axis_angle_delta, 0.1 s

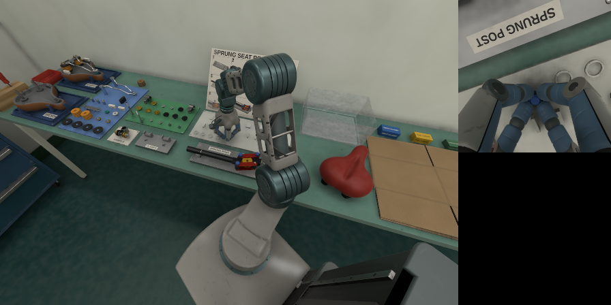R 467 -268 807, 0 0 -100, 84 -54 0, 13, tips 0 -15 158, 17 0 157, 0 17 158, -16 0 158. Camera -3 115 1460, 47 -39 -79, -64 -77 0

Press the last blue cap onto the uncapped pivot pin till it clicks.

position: 0.0 0.0 0.0; gripper: 0.0; thumb: 0.0 0.6 -0.3; index: -0.5 0.0 -0.2; middle: 0.0 -0.6 -0.3; ring: 0.6 0.0 -0.3
